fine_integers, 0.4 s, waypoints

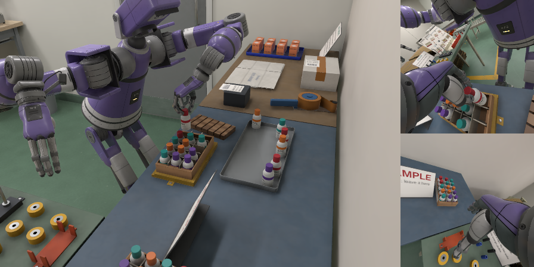R 330 -540 274, 0 -1 -100, 86 -50 0, 96, tips 15 -12 123, 21 106 124, 4 106 125, -13 107 122. L 322 -2 166, 0 0 -100, 57 82 0, 16, tips 15 -31 124, 24 -63 125, 7 -63 126, -11 -43 56. Base. Camera 1017 -839 741, -51 68 -53, 81 59 -2
33008,-54002,27358,27190,15654,-48,9600,1496,-1203,12307,2110,10564,12424,395,10633,12533,-1254,10668,12163,32250,-210,16647,9375,29949,38,1634,1528,-3130,12440,2404,-6272,12510,672,-6255,12591,-1074,-4291,5602,0,0,0

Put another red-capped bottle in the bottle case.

33002,-53979,27355,27192,15655,-43,9600,1492,-1200,12307,2112,10562,12425,393,10631,12533,-1256,10666,12164,31739,-758,15505,9420,29979,41,190,1624,-4617,11965,2282,-5601,12316,624,-5433,12268,-1077,-4298,5604,3,-13,0
